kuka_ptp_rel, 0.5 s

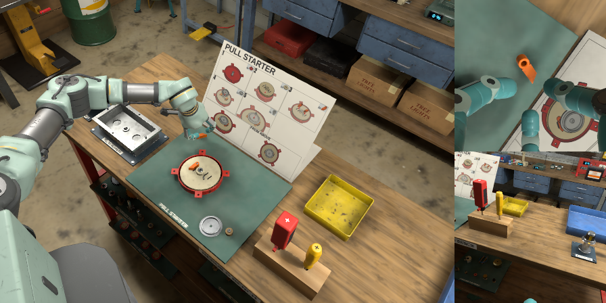R joints -23 36 67 126 -89 88 -131, 314 -409 312, 79 60 -12, 52 -76 -38, 142, tips 0 -82 147, 71 41 147, -71 41 147. L joints 64 61 -73 81 -140 81 82, 566 503 66, 31 17 -94, 10 97 20, 30, tips 0 23 147, 20 -12 146, -20 -11 147. Torso joints 451. Base. Camera 251 -227 950, 31 54 -78, 88 -47 3

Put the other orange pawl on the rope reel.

R: PTP_REL {A1 -0.06, A2 -0.06, A3 0.14, A4 0.04, A5 0.06, A6 0.07, A7 -0.04}
L: PTP_REL {A1 6.17, A2 -12.00, A3 -3.84, A4 -31.05, A5 11.79, A6 11.61, A7 -26.66}
L: GRIP(29.6)
